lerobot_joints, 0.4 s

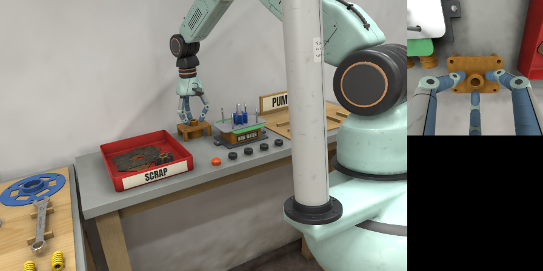R joints -16 39 82 -2 52 -40, 544 159 57, 0 0 -100, 54 84 0, 42, tips 0 -28 146, 25 15 146, -25 15 146. Torso joints 280. Base. Camera -411 515 408, 86 -35 -38, -41 -91 -9
{"j1.pos": -15.9, "j2.pos": 38.8, "j3.pos": 82.1, "j4.pos": -2.4, "j5.pos": 52.1, "j6.pos": -40.2, "grip.pos": 30, "thumb_x.pos": 0.0, "thumb_y.pos": -28.4, "thumb_z.pos": 146.3, "index_x.pos": 25.4, "index_y.pos": 14.7, "index_z.pos": 146.0, "middle_x.pos": -25.2, "middle_y.pos": 15.0, "middle_z.pos": 145.9, "t1.pos": 279.9, "forward.pos": 0.0, "left.pos": 0.0, "turn_left.pos": 0.0}

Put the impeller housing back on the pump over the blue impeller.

{"j1.pos": -15.9, "j2.pos": 39.5, "j3.pos": 82.4, "j4.pos": -2.5, "j5.pos": 51.1, "j6.pos": -40.1, "grip.pos": 29, "thumb_x.pos": 0.0, "thumb_y.pos": -26.2, "thumb_z.pos": 146.7, "index_x.pos": 23.2, "index_y.pos": 13.9, "index_z.pos": 146.4, "middle_x.pos": -23.4, "middle_y.pos": 13.8, "middle_z.pos": 146.2, "t1.pos": 279.9, "forward.pos": -0.1, "left.pos": -0.1, "turn_left.pos": 0.0}
